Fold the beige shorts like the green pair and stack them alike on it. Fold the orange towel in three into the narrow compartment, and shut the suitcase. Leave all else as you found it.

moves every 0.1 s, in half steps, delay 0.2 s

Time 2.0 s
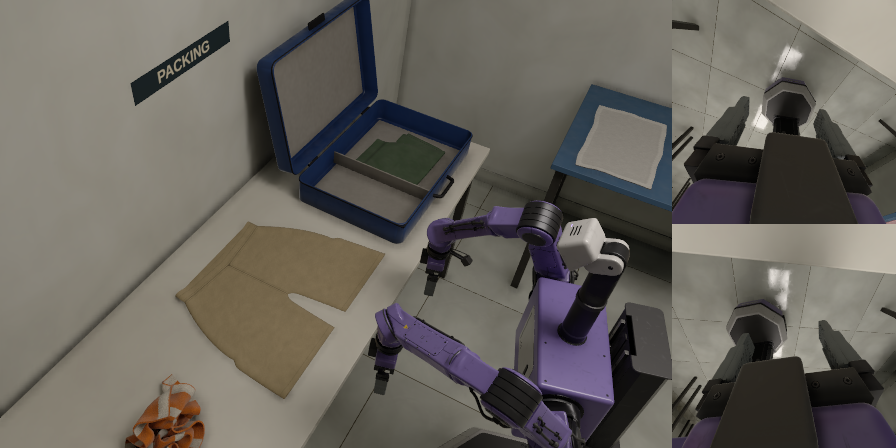C544 R594861561500600500523500597094e637750516 L550839464500600500524500597094e598754402

hold
R503482512500504500500e514492509
R505456531501510503500e534480522
R508432548502516505500e551472533
R511422556502518505500
R514420560503520504500e533488500
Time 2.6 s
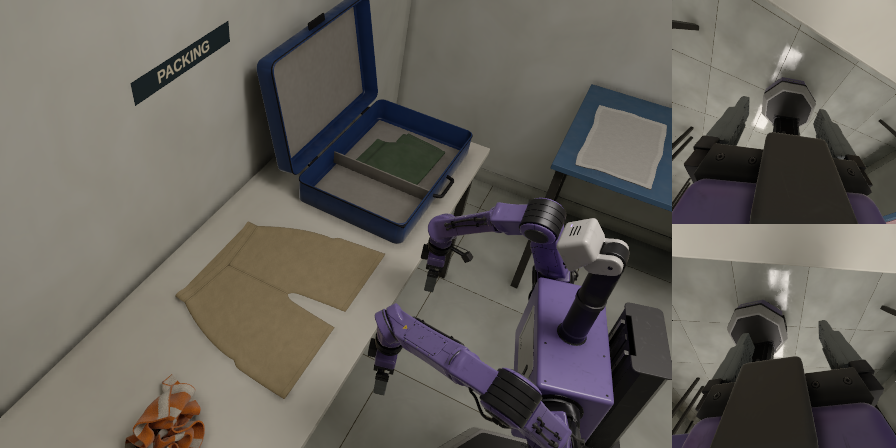C544 R595855565499600501528500596094e641747518 L550839464500600500524500597094e598755402

R512420559501520503500e512500479
R510418558503520504500e502506472
R509420557503520504500e499504479
R512420559503520504500e502502492
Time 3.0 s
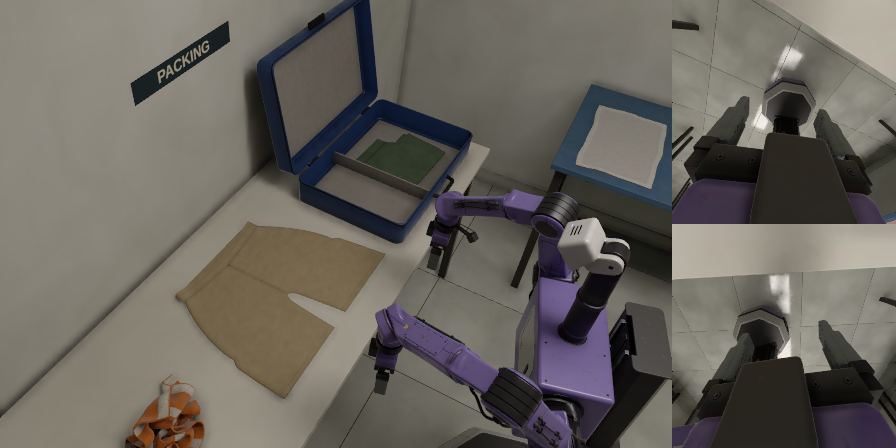C544 R597841575496600502539500592094e646746517 L550839464500600500524500597094e598755402

R512420559503520504500e502498501
R512420559502518505500e505496509
R510420558502518505500e504496515
R513426566502518505500
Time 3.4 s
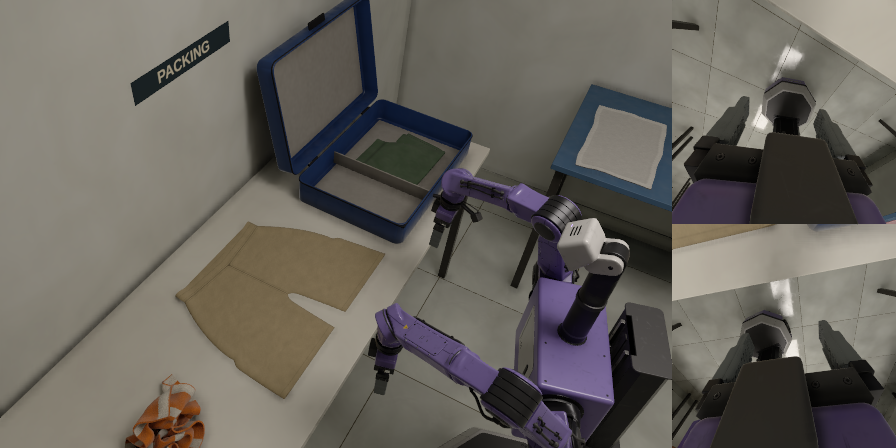C544 R599827585494600504550500587094e646746517 L550839464500600500524500597094e598754402

R515436580505520504500
R518446594505518504500e485498546
R517452601506518505500e481500551
R517452601506518505500e480504552
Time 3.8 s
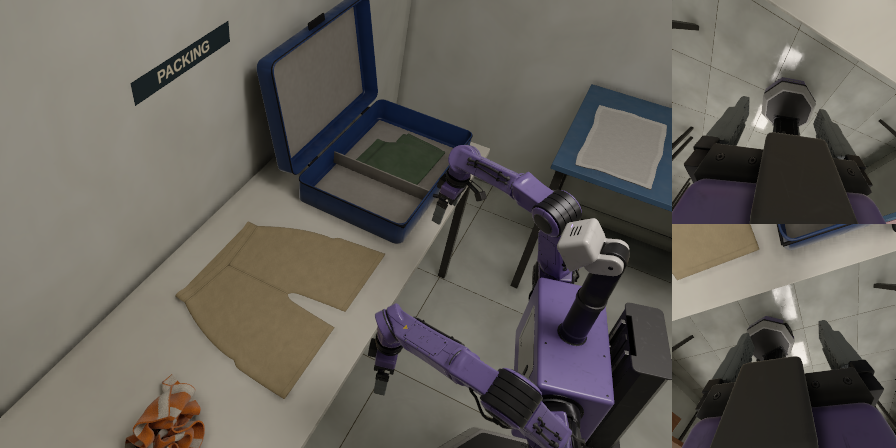C544 R602815598491599506559500581094e646745523 L550839464500600500524500597094e598755402

R518452599506518505500e474508552
R518450599506518505500e467514551
R517450601508518506500e460518552
R517450601508520506500e468518558
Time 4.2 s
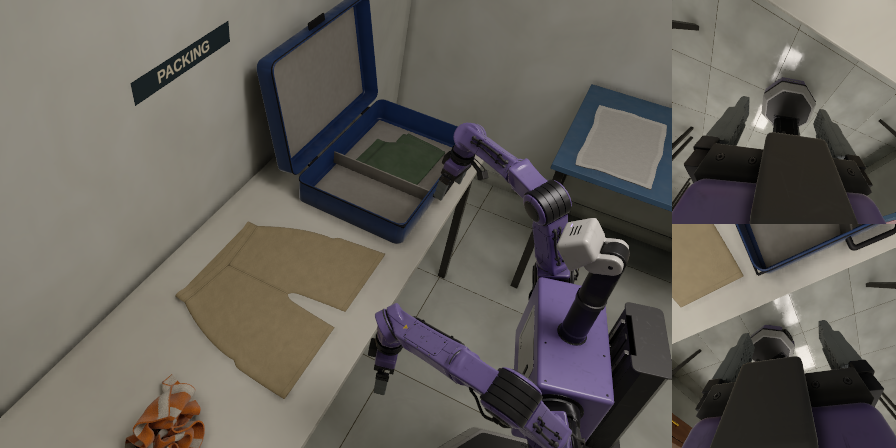C544 R604808613489599510566500575094e644746530 L550839464500600500524500597094e598755402

R517450601508518506500e482516567
R518450599506518505500e498514576
R518450599506518507500e506516582
R518452599507520508500e511520585
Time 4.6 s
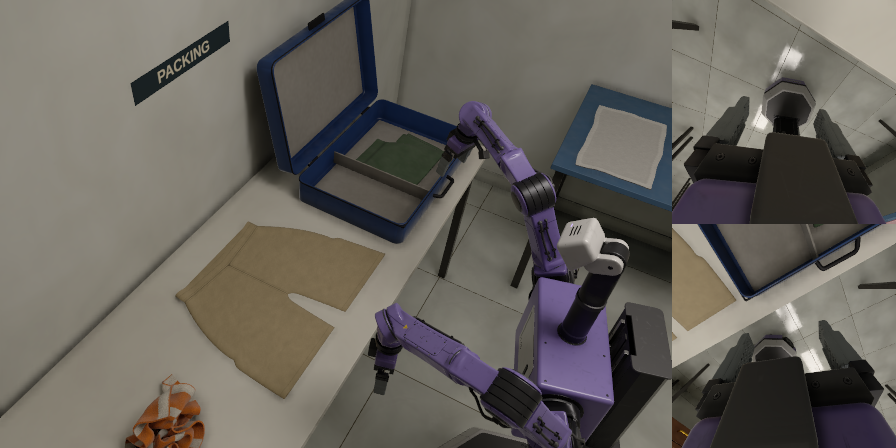C544 R608799630487598515574499567094e638748540 L550839464500600500524500597094e598754402

R517452601507518508500e514526588
R514462579506514505500
R509476546
hold
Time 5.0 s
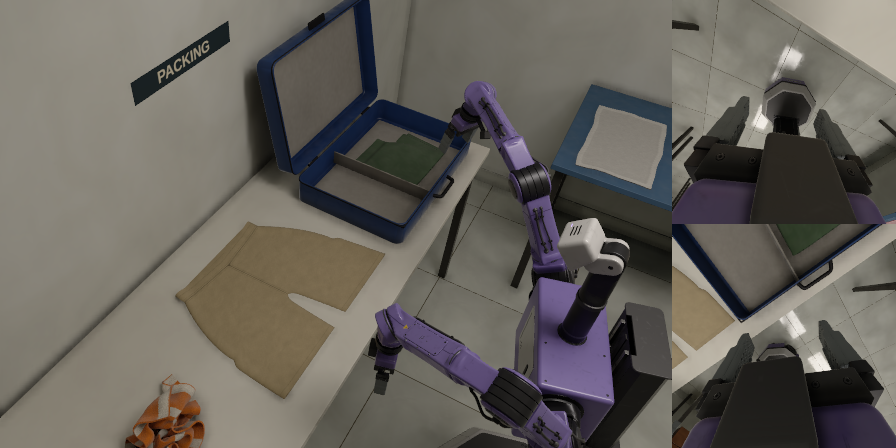C544 R611790649485597520582500558094e641753559 L550839464500600500524500597094e598754402

hold
hold
hold
hold
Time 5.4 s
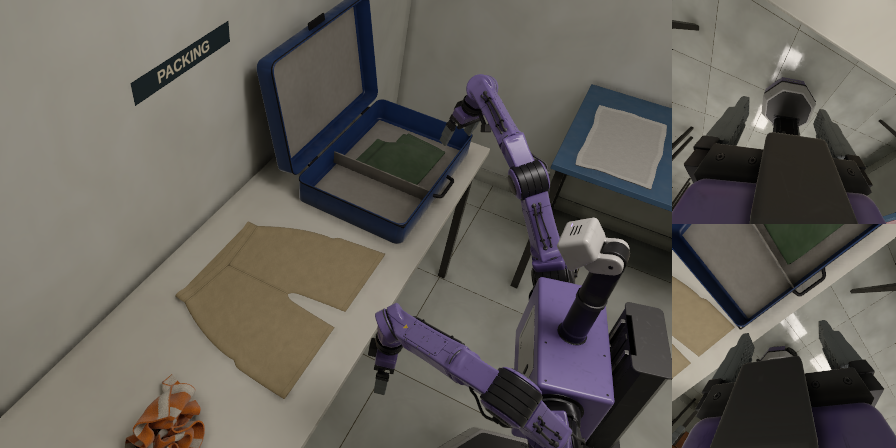C544 R612789651485597521582500557094e641754560 L550839464500600500524500597094e598754402

B500500499
R500500500 B500500491
B500500477
R502500501 B500500460
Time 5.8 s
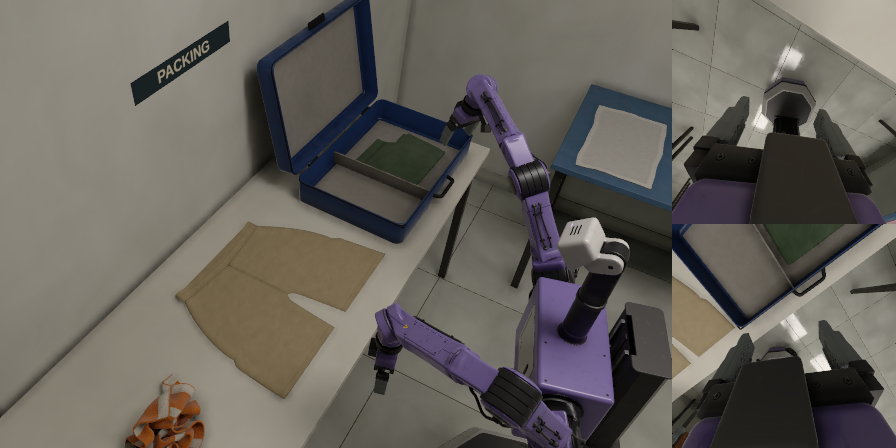C544 R613789651485597521583500556094e642754560 L550839465500600500524500597094e598754402

R505502504500502500500 L502498505 B500500446
R506502505 B500500435
B500500427
R504500500 B500500422
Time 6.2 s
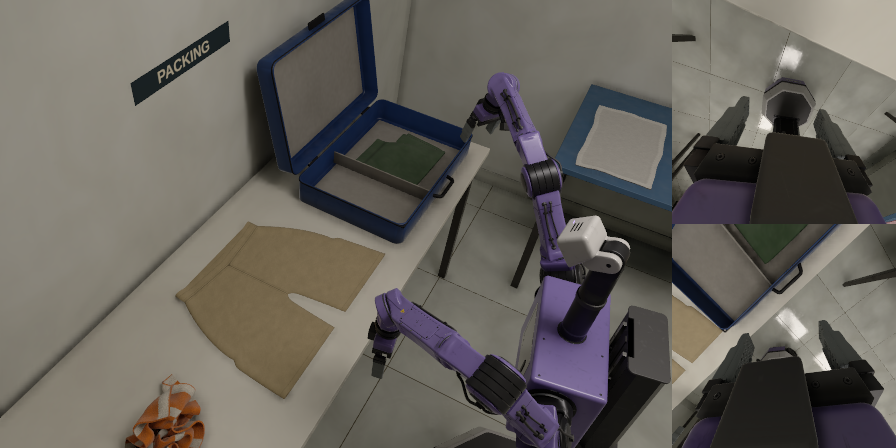C544 R634789657488597523589500546094e650754563 L551839478500600500535500594094e592754409

B500500421
B500500424
B500500431
B500500440
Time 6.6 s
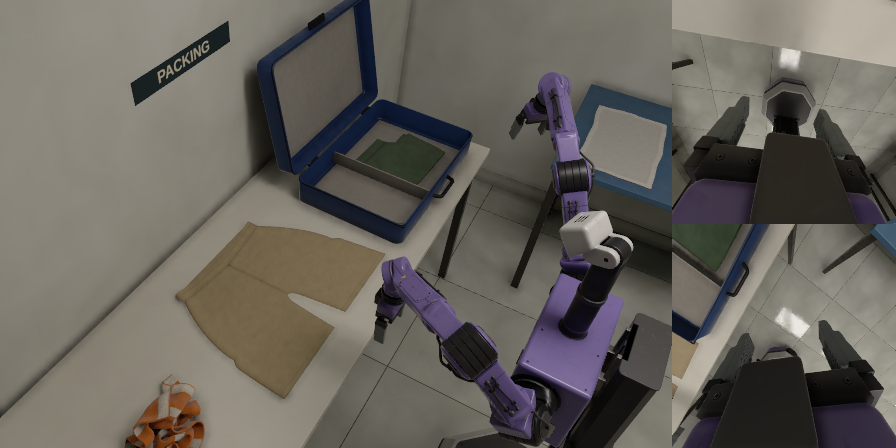C544 R676789661493597525597500526094e671754565 L556839504500600500554500584094e582754427

R496498498 B500500452
B500500467
R495498497 B500500484
R494498499 L497500496 B503500496
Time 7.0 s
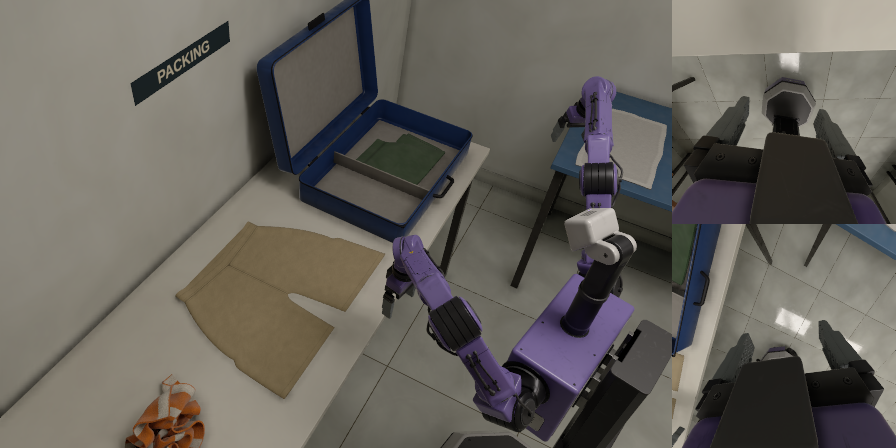C544 R707789657497597526599500510094e689754563 L564839522500600500567500574094e577754443

R494498499 B510500501
B521500501
B532500500
B542500500
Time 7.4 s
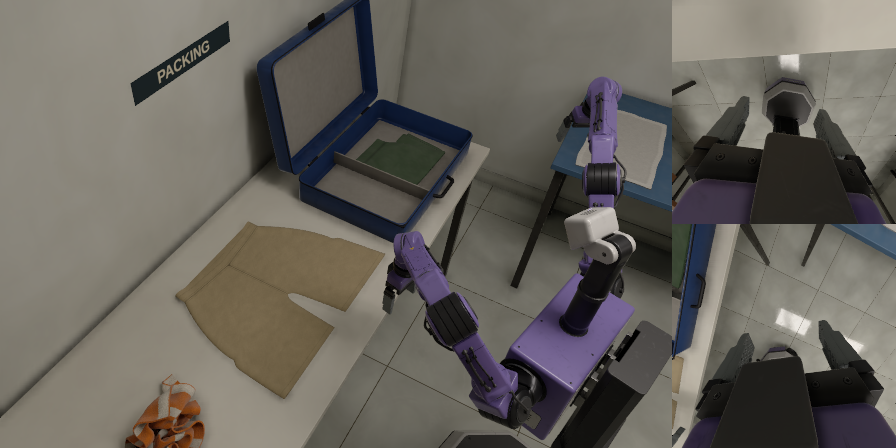C544 R709789657497596526600500509094e690754564 L563839524500600500568500573094e575754447

L496504505 B550500500
B557500500
B563500500
B568500500
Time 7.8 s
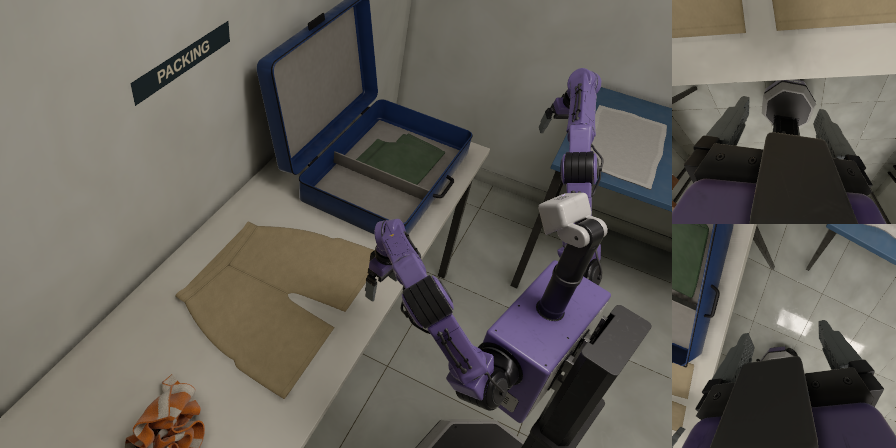C544 R695789670498597526600500509094e679754574 L550839537500600500568500573094e564754457

B572500500
B574500500
B575500500
B574500500
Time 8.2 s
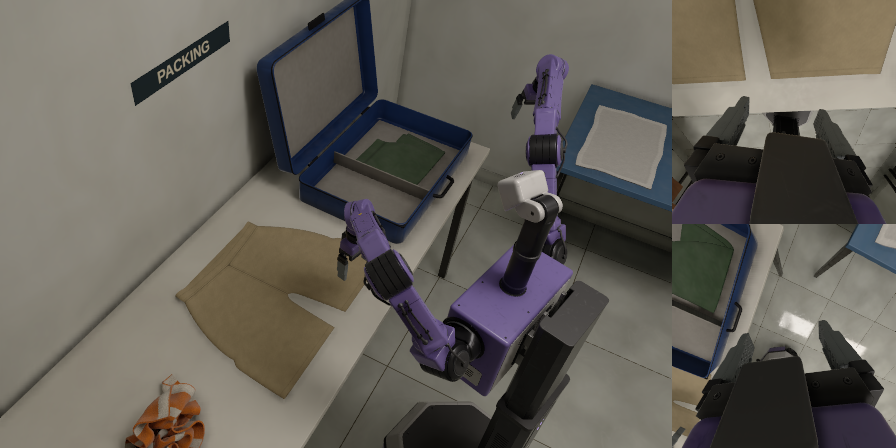C544 R672789691498597526600500509094e654754597 L527839558500600500568500573094e539754480

B571500500
B567500500
B562500500
B555500500
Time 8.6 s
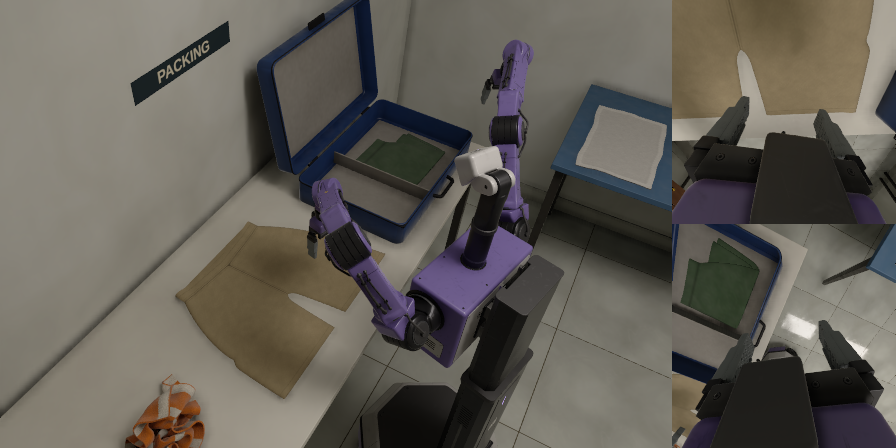C544 R651789711498597526600500509094e633754617 L506839578500600500568500573094e518754500

B547500500
B538500500
B529500500
B518500500
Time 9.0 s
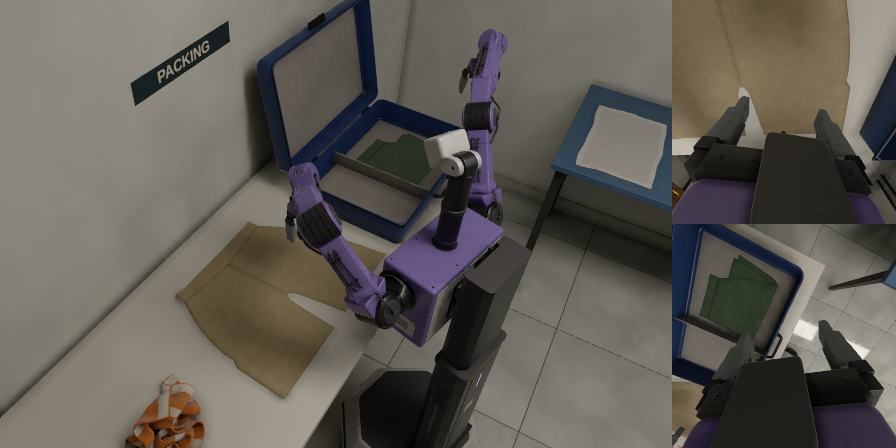C544 R637789724498597526600500509094e621754628 L492839590500600500568500573094e506754511

hold
hold
hold
hold
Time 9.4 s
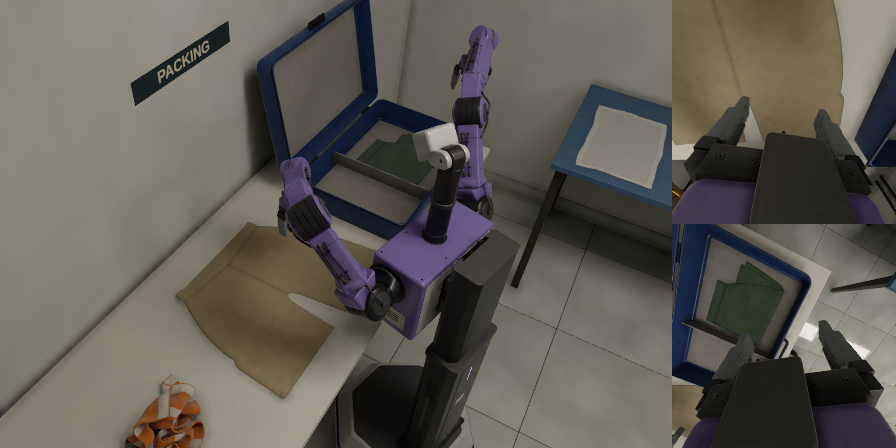C544 R633789728498597526600500509094e614754634 L488840595500600500568500573094e500754517

hold
hold
hold
R497504496498500499500
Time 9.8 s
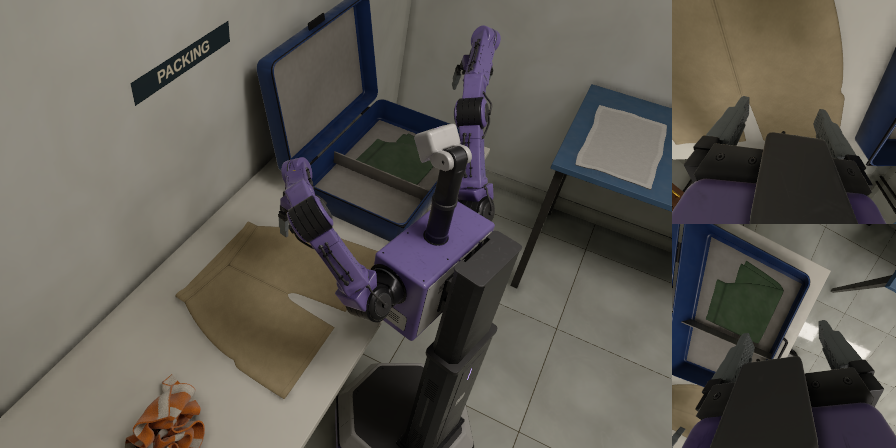C544 R633789728498597526600500509094e615754634 L488839594500600500568500573094e500754516

R490514498494498499500
R478528496488496497500e502506510
R467540495482494496500e505508513
R460550492479492492500e506510516
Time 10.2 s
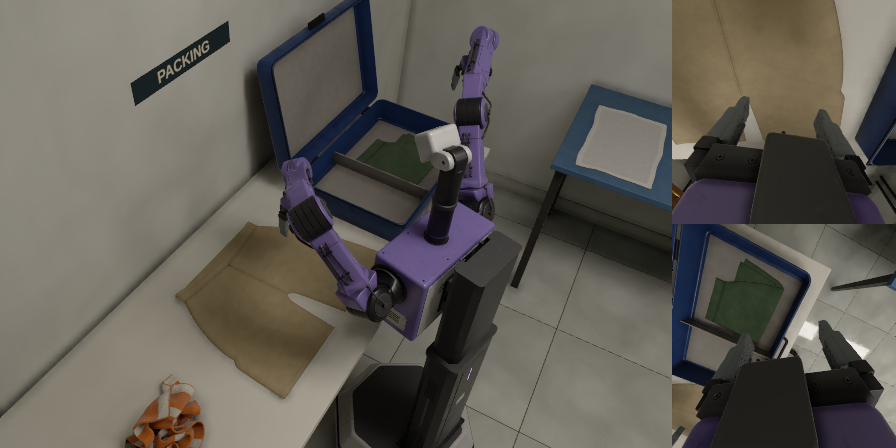C544 R632790727498597524600500509094e614754634 L488839594500600500568500573094e500754516

R452556489476492491500e504514520
R445562485474490490500e505518522
R438562482473488487500e506518525
R434560480472486485500e507522528
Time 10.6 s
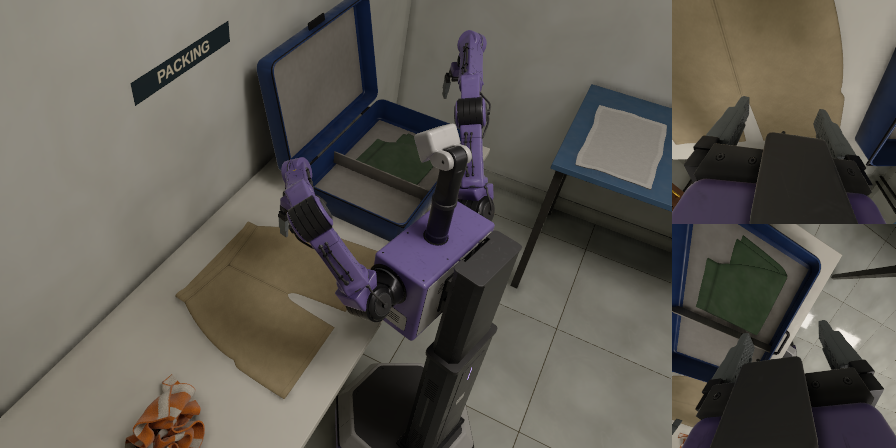C544 R625799726501599511599497514094e615756636 L488839594500600500568500573094e500754516

R432554479475486482500e506522529
R432546479478486481500e508526530
R433536482483484479500e508526530
R433526487488484479500e510528531
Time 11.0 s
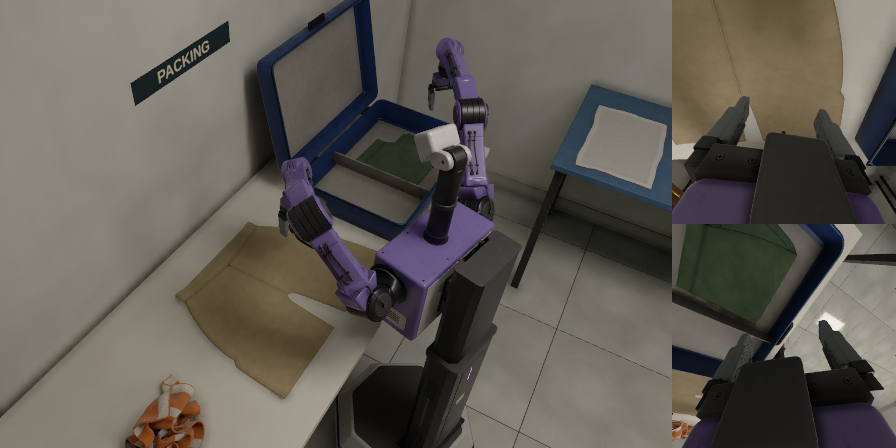C544 R614809723511599496597491522094e616759641 L488839594500600500568500573094e500754516

R434514491496486480500e509526528
R433506493503488484500e510522525
R427496495511492485500e509522519
R417490494518494489500e506518516
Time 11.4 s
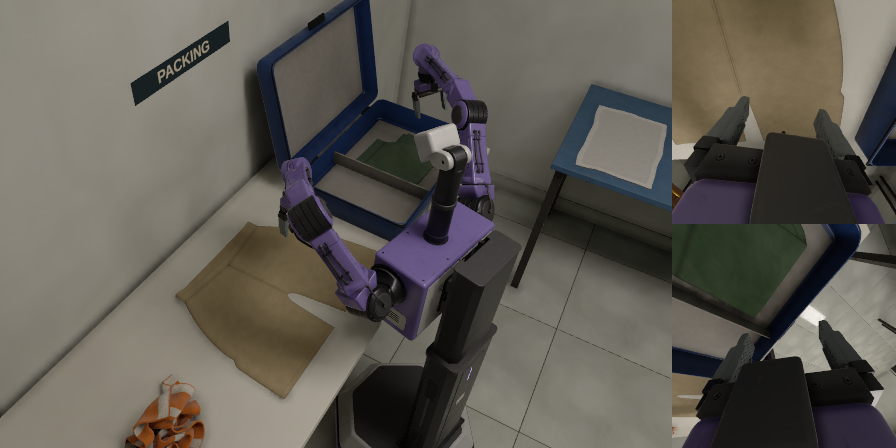C544 R601814721525596491592479532094e618765647 L488839594500600500568500573094e500754516

R395486488528496493500e498512510
R358490473535494501500e489504504
R317494447542490509500e480496495
R288494421546486519500e475490488
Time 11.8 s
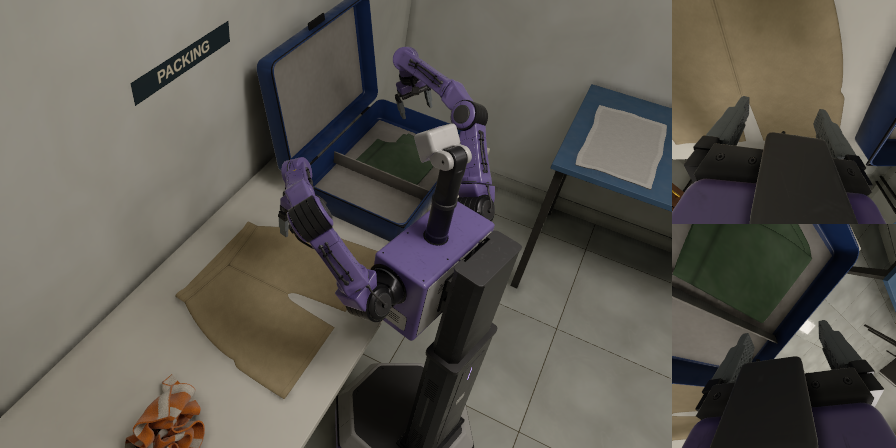C544 R584812719531595506590469531094e618767649 L488839594500600500568500573094e500755516

R278490394546482528500e472486485
R285482375543478536500e475486484
R301474363539476540500e476486485
R324468358533474542500e481488484
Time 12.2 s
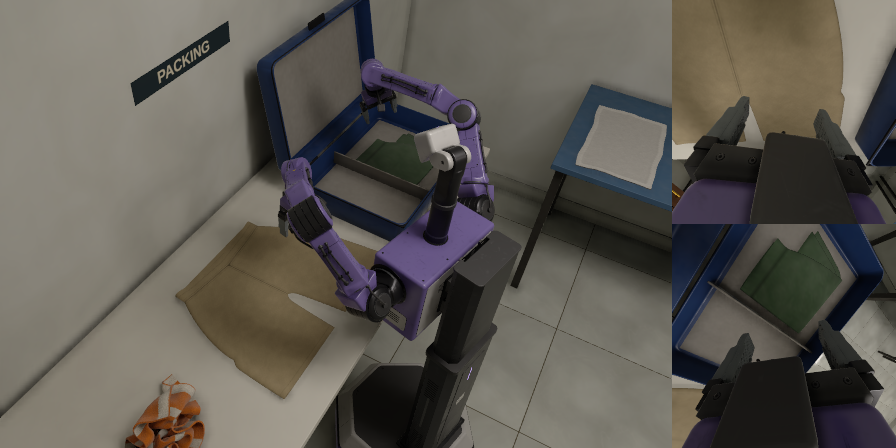C544 R548811704517593534591472531094e613765647 L488839594500600500568500573094e500754516

R346466357528474544500e484490486
R371466365520474542500e488492488
R398468377515476538500e491494491
R423472396510480531500e493496492
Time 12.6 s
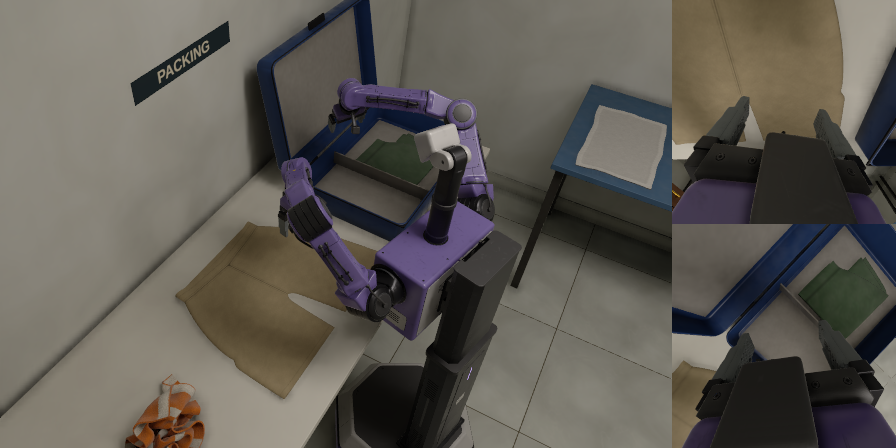C544 R520805680489585551590488541094e609763644 L488839594500600500568500573094e500754516

R445478419507484523500e494498495
R466486446504490515500e496498498
R483494474501494507500e498500499
R493498490
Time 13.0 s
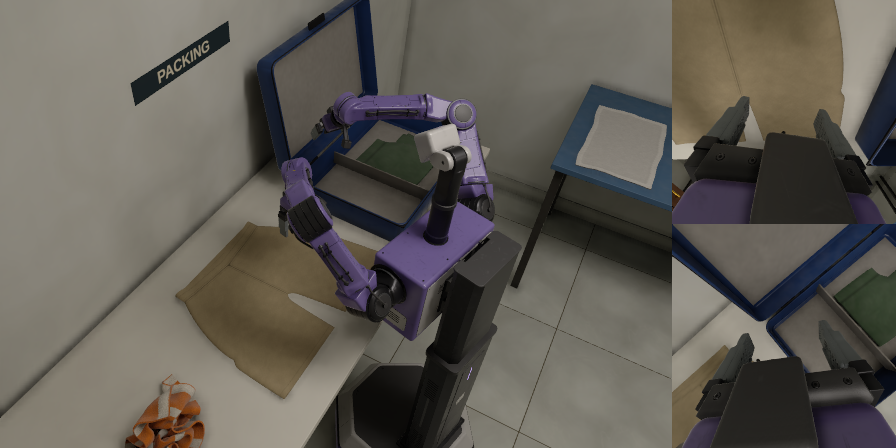C544 R509801666472580554587498549094e608762643 L488839594500600500568500573094e500754516

R500500500
hold
hold
hold
B500500504
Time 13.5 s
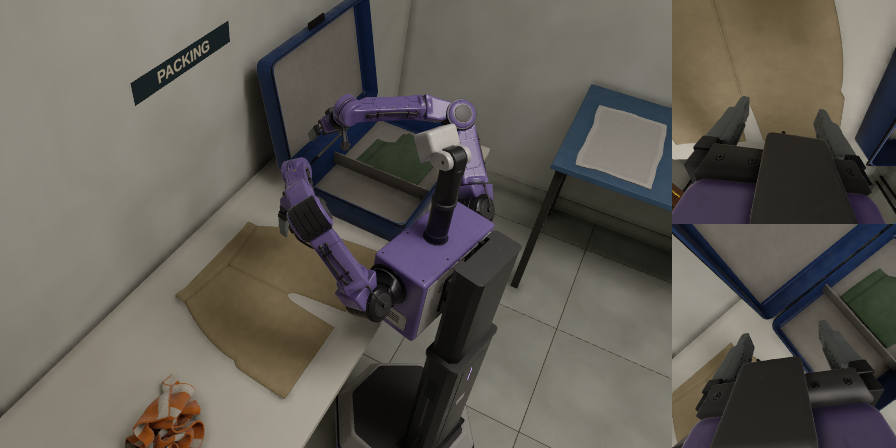C544 R507800664469579553587500550094e608762643 L488839594500600500568500573094e500754516

B500500513
B500500526
R497500496 L499500497 B500500539
B500500550
R495500496 L497500496 B500500560
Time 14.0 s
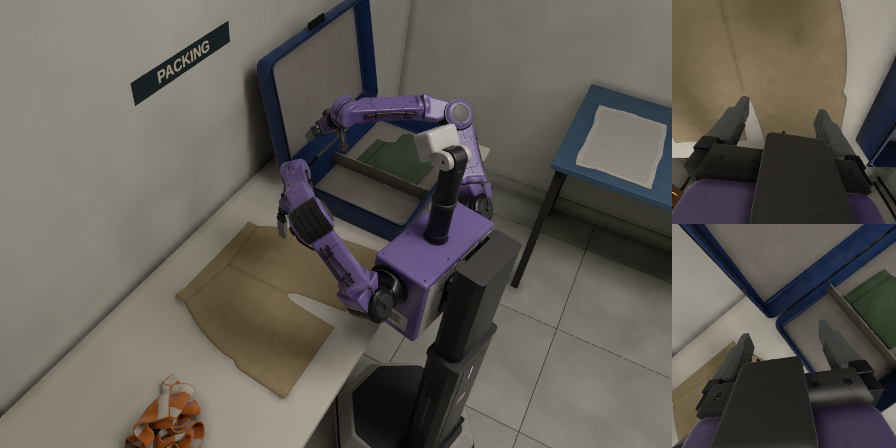C544 R504800662468579552585500553094e605762643 L487839591500600500566500575094e501754513

L499500497 B500500568
R499500497 B500500574
B500500579
B500500583
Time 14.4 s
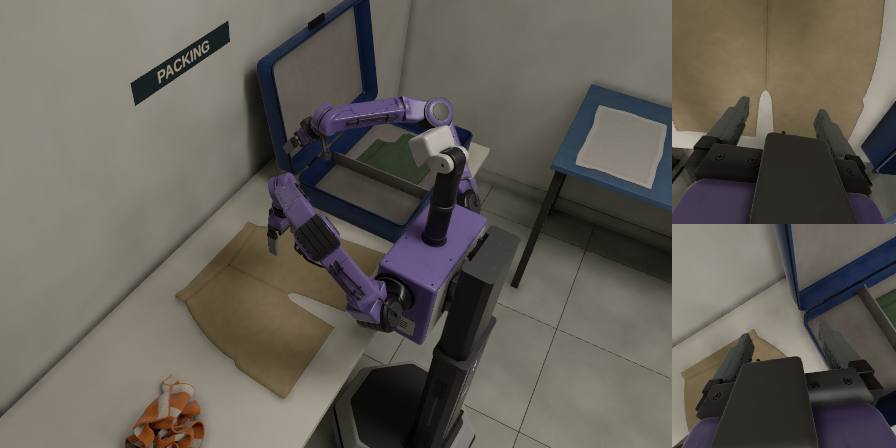C544 R482800642459579545574500568094e581762642 L478839570500600500551500586094e507754494

L501498498 B500500585
B500500585
L501500498 B500500583
B500500579
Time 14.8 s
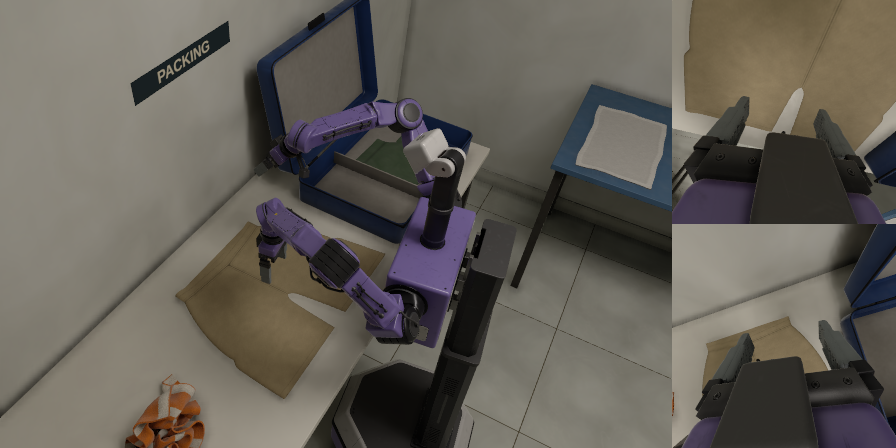C544 R463800617450579536559500581094e563762638 L474839546500600500532500595094e516754479

L500500500 B500500573
B500500565
B500500557
B500500547
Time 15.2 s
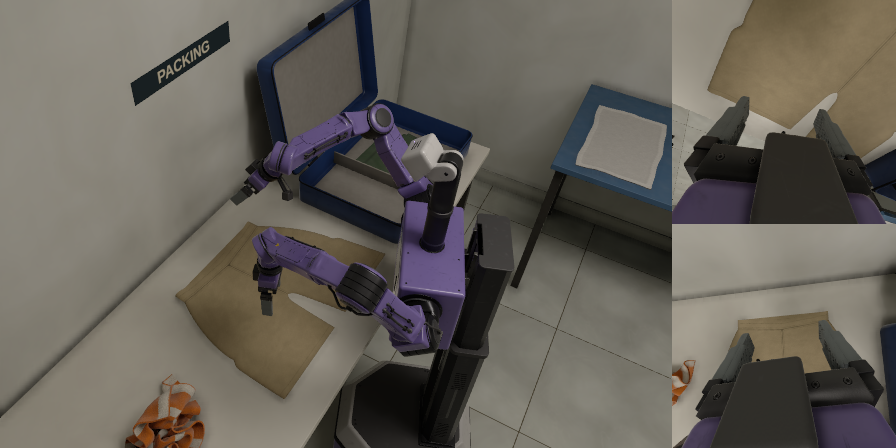C544 R448800586444579524539500592094e541762629 L475839518500600500511500599094e531754463

R501500503 L501500503 B500500536
B500500523
R500500504 L500500504 B500500511
R499500506
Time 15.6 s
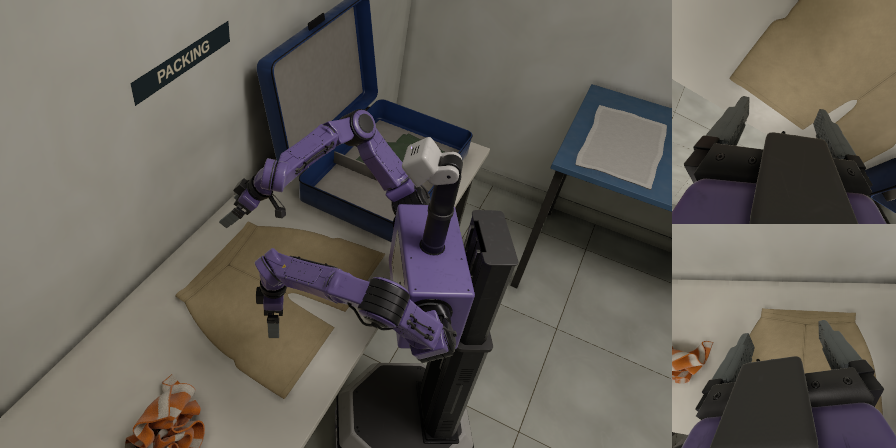C544 R443800565441579516526500597094e529762621 L479839502500600500497500600094e542754455

hold
R501500503
hold
hold
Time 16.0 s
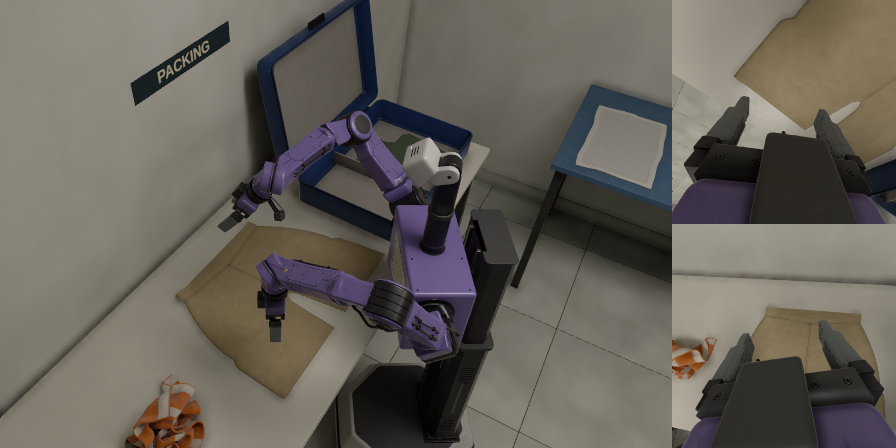C544 R442800563441579515524500597094e528762620 L479839500500600500495500600094e543754455

hold
hold
R486524496499500497497 L500510491500508500497
R473548492 L502520481501514503493
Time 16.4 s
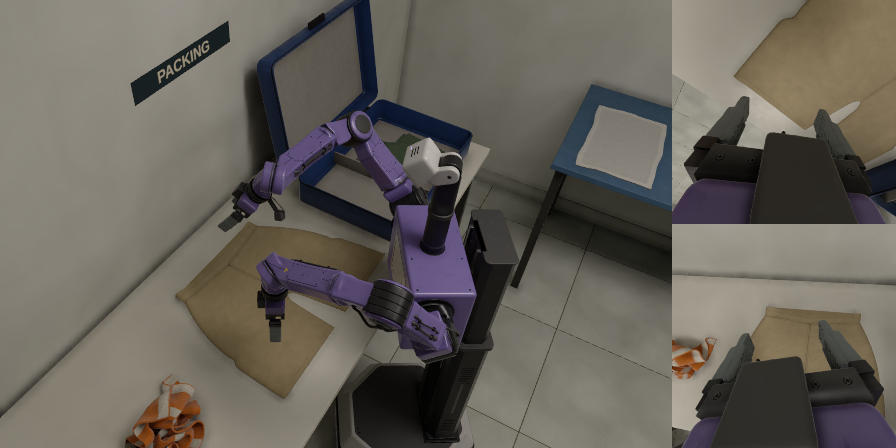C544 R442800563441579515524500597094e528762620 L479839500500600500495500600094e543754455

R461570488498502495496 L501528474501520503500
R459574488498502495493e463530480 L500530471501522503497
R459574488498502495500e461534480 L500528471501522503500
R461574488498502495496e461536480 L502528472501522503496
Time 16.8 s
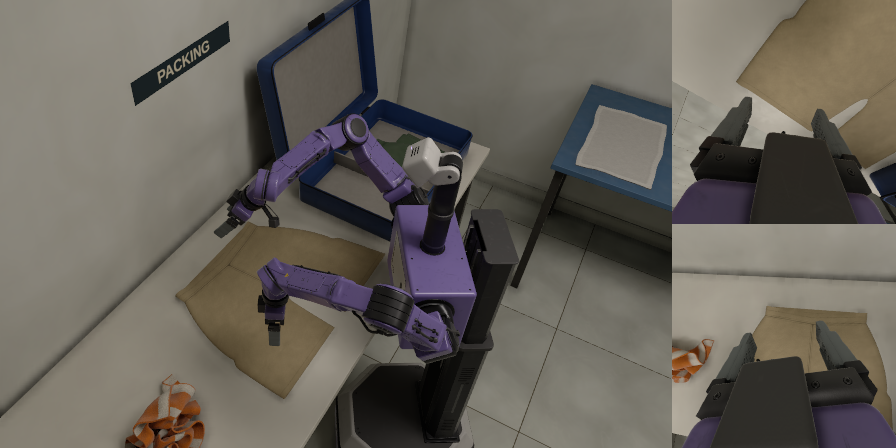C544 R438808562442580515525500597084e525764618 L479842497499600500503500600084e543755452

R461572488498502495500 L502528472501520503500
R461572488498502495497 L502528472501520503497
R461572488 L501530474501522503500
R461572488498502495497 L501530474500522504497
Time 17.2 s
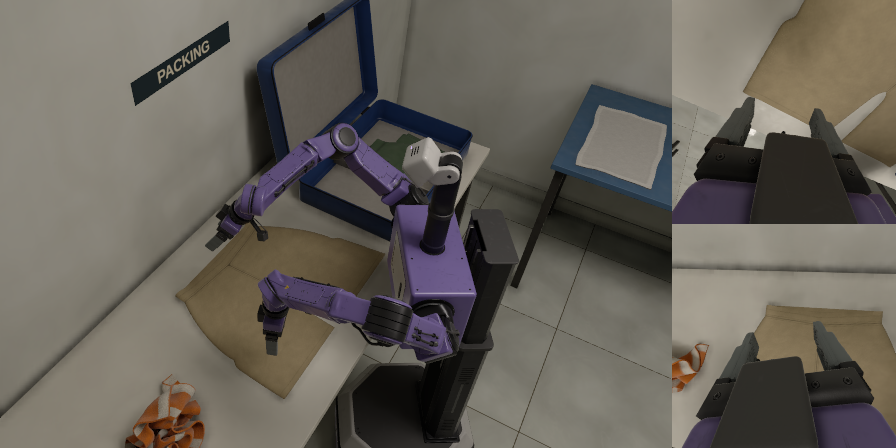C544 R430823560446583515526500596077e517771613 L480848492497600501517499598077e543759446

R461572488e466544473 L501530474500522504500
R460574490498502495496e467548471 L502528472501520503496
R459574488498502495500e469554472 L500528471501520503500
R459574488498502495497 L500528471499522502497
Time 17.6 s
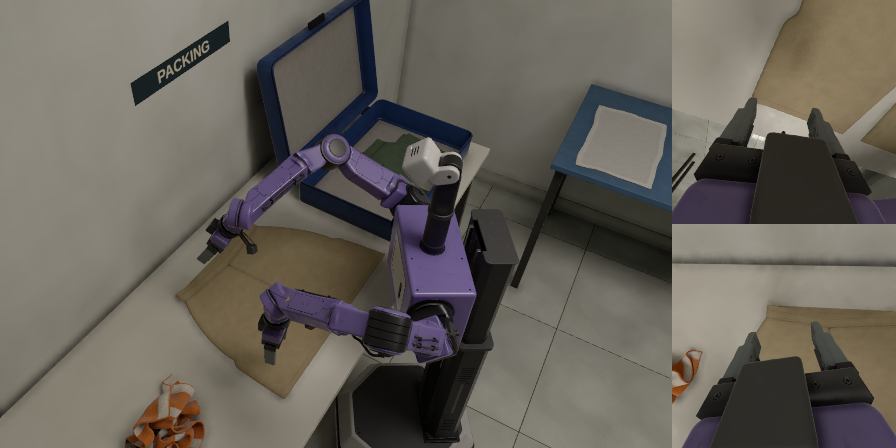C544 R424833558448584515527500596070e513776609 L480853488495600502529499596070e542761442

R459572488 L502528472499522502500
R461572488497500496496 L501528474501522503496
R461572488498500495500 L501528474501520503500
R461572488498502495497 L502528472500522504497e503526466
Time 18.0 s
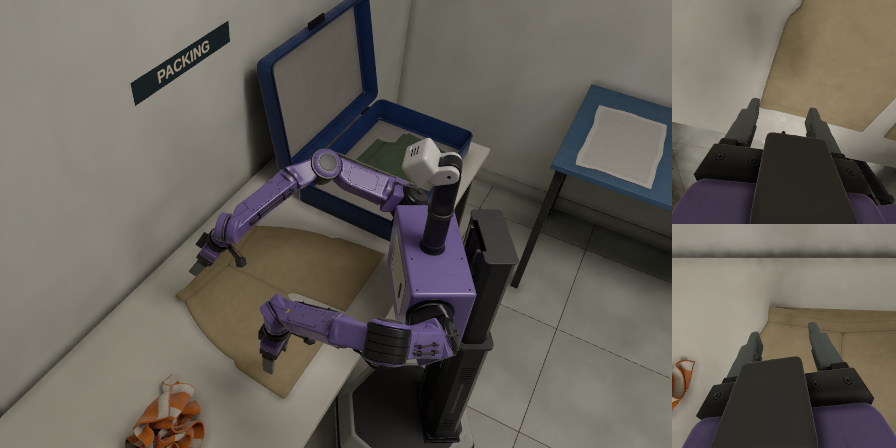C544 R416848556451586514528500596063e506788602 L480858483495600503542499591063e543765436

R461572488498502495500 L502528472500522504500
R463568489 L501528474501520503500
R476548491499500497500 L501518483501514503500
L502510492
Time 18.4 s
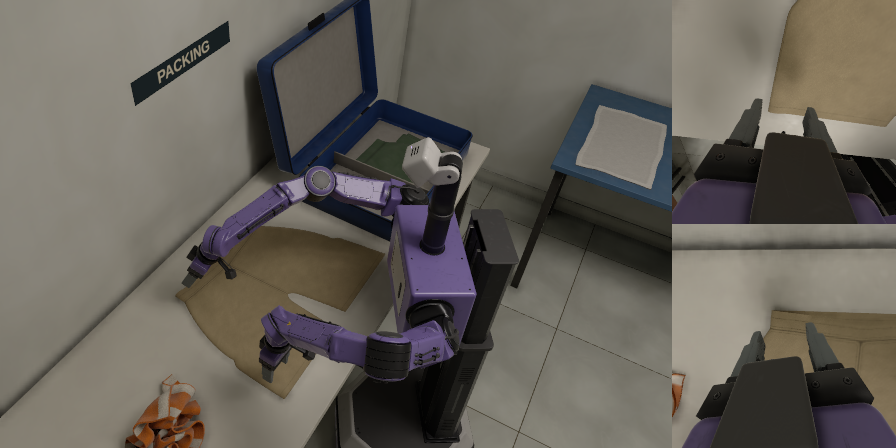C544 R410859554455588514529500596060e503795596 L480862478493600504552500585060e543768431

R496504498
hold
hold
R494516499500502504500 L502516501499500497500
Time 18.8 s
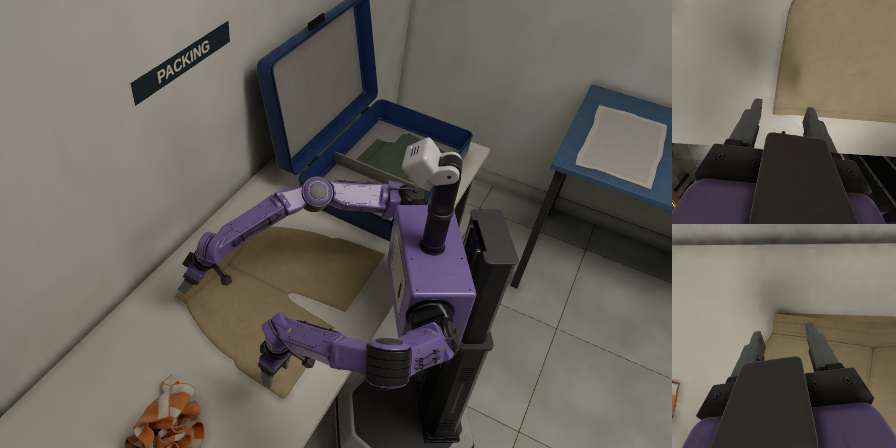C544 R408863553455588514529500596060e502801591 L480864477492600505556500583060e543770429

R487532499501504507500 L504534502497500496500
R483546499502504510500 L505548503
R480546500504504511500 L505550504497500496500
R482546500504504511500 L506550505
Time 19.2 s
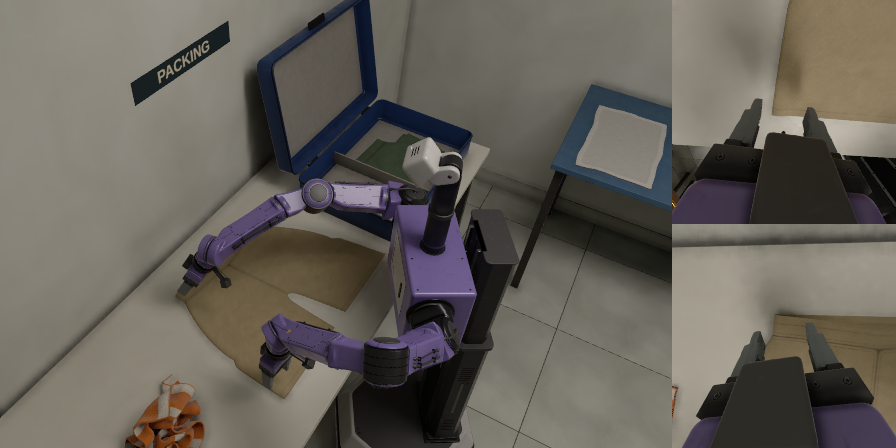C544 R407867553453587515531500595060e502803590 L480868477494600504556500583060e542771430

R485544500502504510500e500540480 L507546503497500496500e474518508
R489538499 L505538503e480516504
R494528499 L504528502
R498520499 L499520502
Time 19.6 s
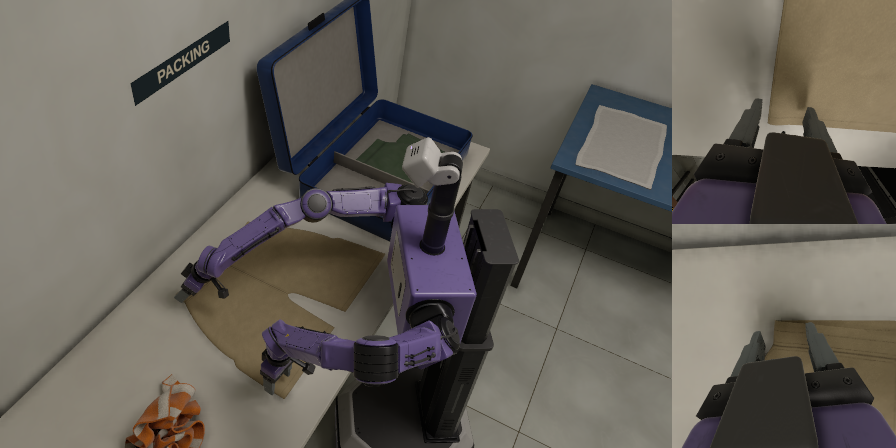C544 R403875553449584517533501594060e502810585 L482877478496600503556500583060e536774432

R500518500502500501500 L500518500
R502516501 L500518500
R500516500 L500516500
R500512500 L500512500
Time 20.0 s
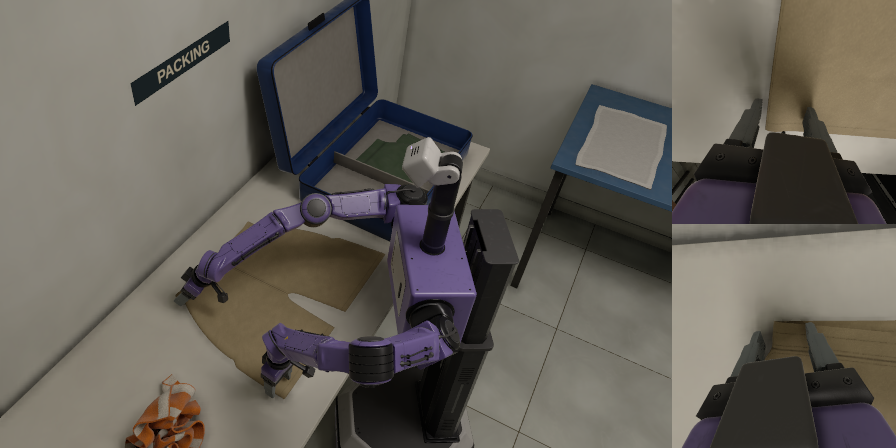C544 R403879553448584518533500594060e502812585 L482880478496600502556500583060e535775433

hold
hold
R500510500498500499493 L500508500500500500493
hold
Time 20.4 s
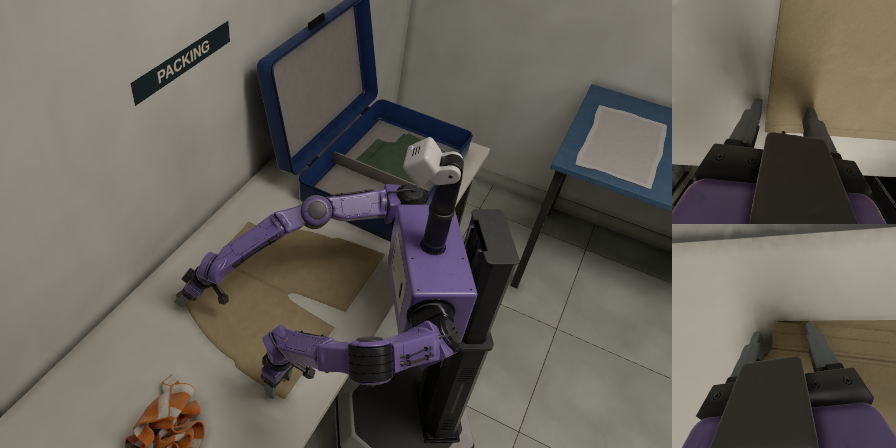C544 R403879553448583519533500594060e502813584 L482881478496600503556500583060e534775433

hold
hold
hold
hold
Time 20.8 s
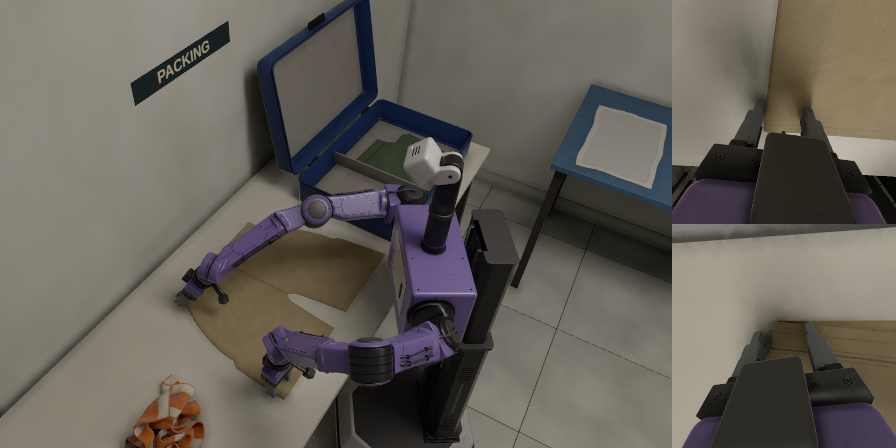C544 R403879553447583518533500594053e502813584 L482881478496600503556499583053e534776433

R498510499499500497492 L499506497498500499492
hold
hold
hold
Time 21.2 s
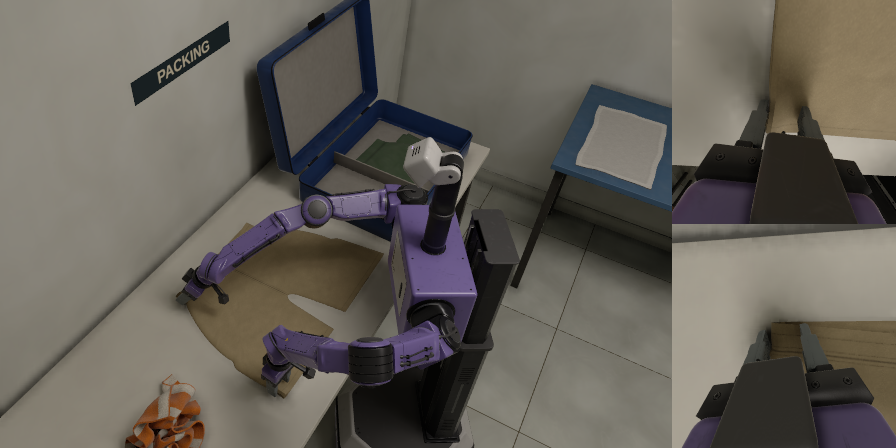C544 R403879553448583519533500594045e502813584 L482881478496600503556499583045e534776433

hold
R499510497498500499493 L498506499499500502493
hold
R499510497498500499497 L498508499500500500497
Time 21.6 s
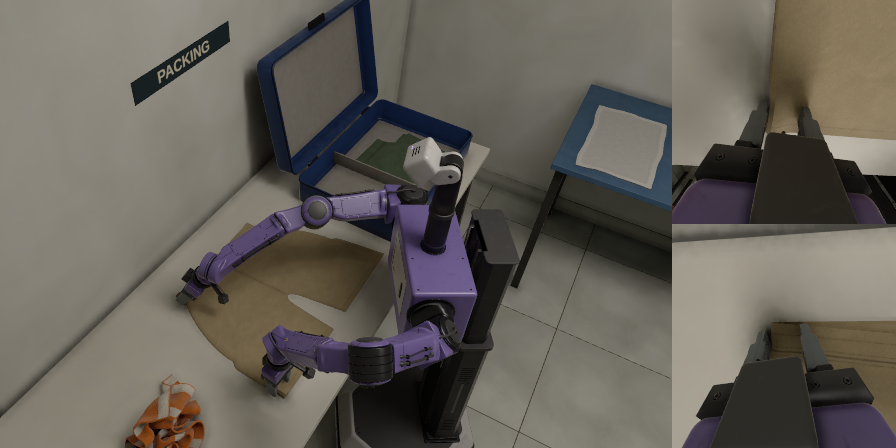C544 R403879553448583519533500594038e502813583 L482881478496600503556499583038e534776433

L499508497498500499490
R498510499498500499495 L497508496498500499495
hold
R499510497498500499497
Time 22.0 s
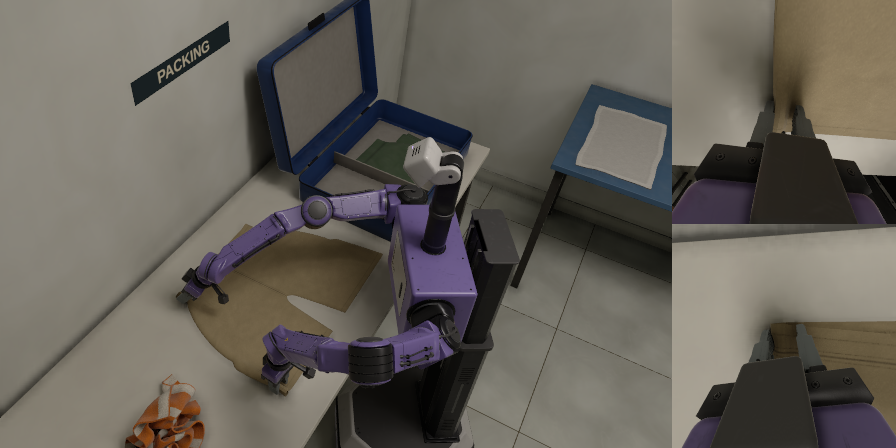C544 R403879553448583519533500594031e502813584 L482881478496600503556500583030e534775433

hold
hold
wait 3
R498510499498500499503
hold
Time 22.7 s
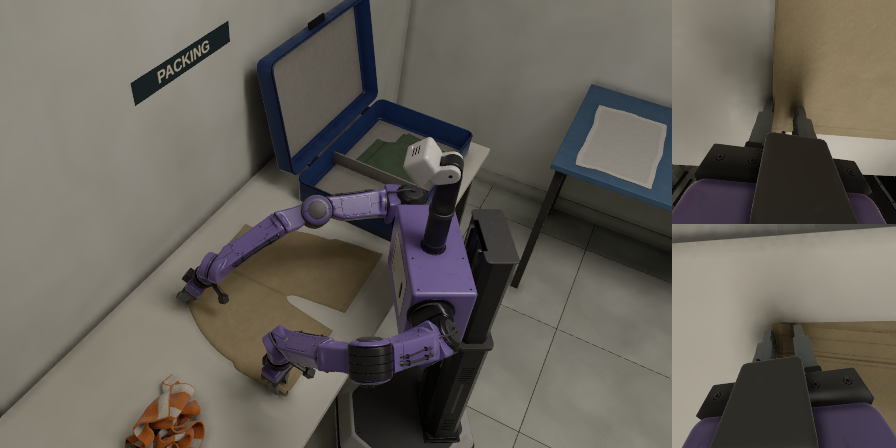C544 R403879553448583518533500594028e502813584 L482881478496600503556499583031e534775433

hold
R498510499499500497497
hold
hold
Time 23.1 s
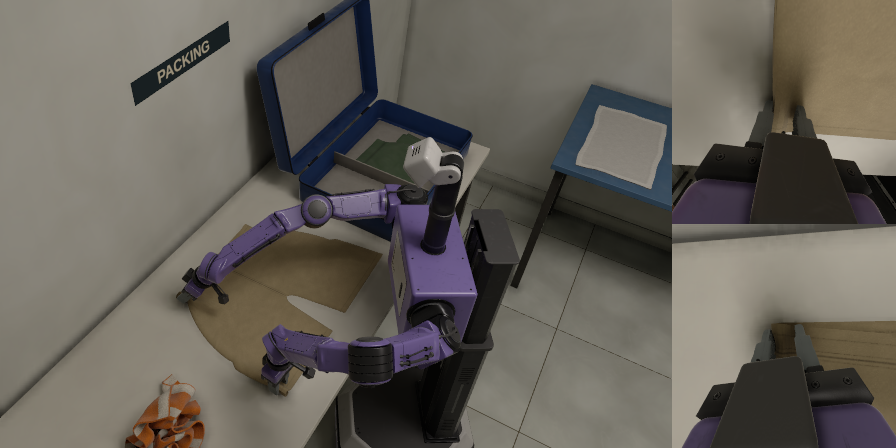C544 R403879553448583518533500594031e502813584 L482881478496600503556499583031e534775433

hold
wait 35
R498510499500500500494 L499506497499500502492
hold
hold
